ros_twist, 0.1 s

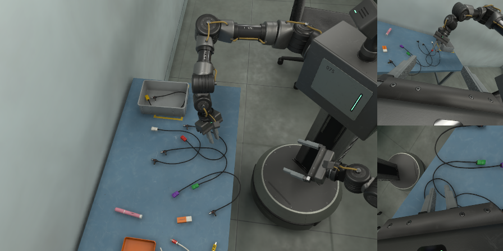R 528 -236 141, -1 38 -92, 100 8 2, 22. L 421 75 321, 29 -91 -30, -91 -36 22, 110. Camera 1011 307 1342, -30 -46 -83, -80 59 -4

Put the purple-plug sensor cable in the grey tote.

right_twist: {linear: {x: 0.023, y: 0.201, z: -0.103}, angular: {x: 0.00, y: 0.13, z: 0.39}}
right_gripper: {position: 0.022}
left_twist: {linear: {x: 0.000, y: 0.000, z: 0.000}, angular: {x: 0.00, y: 0.00, z: 0.00}}
left_gripper: {position: 0.110}
